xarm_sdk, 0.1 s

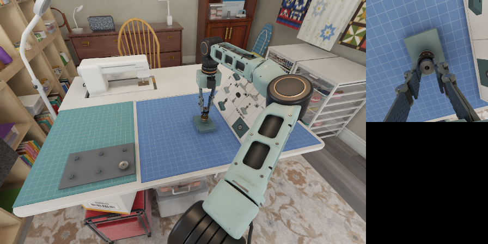R 453 -405 127, 0 -2 -100, -43 -90 1, 27. Base. Camera -13 84 614, 60 -45 -66, -60 -80 0
arm.set_servo_cartesian([453.2, -405.0, 127.2, 179.2, -0.6, -25.7])
arm.set_gripper_position(163)
base.move(0.0, 0.0, 0.0)

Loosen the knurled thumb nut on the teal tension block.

arm.set_servo_cartesian([453.5, -404.5, 126.7, 179.2, -0.6, -28.8])
arm.set_gripper_position(105)
base.move(-0.1, 0.2, 0.0)
